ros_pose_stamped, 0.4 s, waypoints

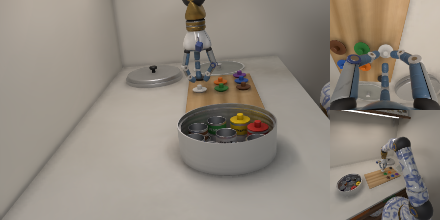R 582 -65 60, 0 1 -100, 91 -42 -1, 30, tips 0 -23 147, 20 12 146, -19 12 146. Base. Camera 547 1025 388, 13 -92 -37, -99 -10 -10
pose: {position: {x: 0.5817, y: -0.0651, z: 0.0600}, orientation: {x: -0.843, y: -0.539, z: -0.001, w: 0.004}}
gripper: {position: 0.0296}
thumb: {thumb_x: 0.0000, thumb_y: -0.0227, thumb_z: 0.1468}
index: {index_x: 0.0198, index_y: 0.0117, index_z: 0.1464}
middle: {middle_x: -0.0194, middle_y: 0.0117, middle_z: 0.1464}
base: {forward: 0.0000, left: 0.0000, turn_left: 0.000}

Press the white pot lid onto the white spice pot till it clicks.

pose: {position: {x: 0.5839, y: -0.0669, z: 0.0560}, orientation: {x: -0.843, y: -0.538, z: -0.002, w: 0.002}}
gripper: {position: 0.0285}
thumb: {thumb_x: 0.0000, thumb_y: -0.0223, thumb_z: 0.1464}
index: {index_x: 0.0198, index_y: 0.0116, index_z: 0.1465}
middle: {middle_x: -0.0185, middle_y: 0.0107, middle_z: 0.1464}
base: {forward: 0.0000, left: 0.0005, turn_left: 0.000}
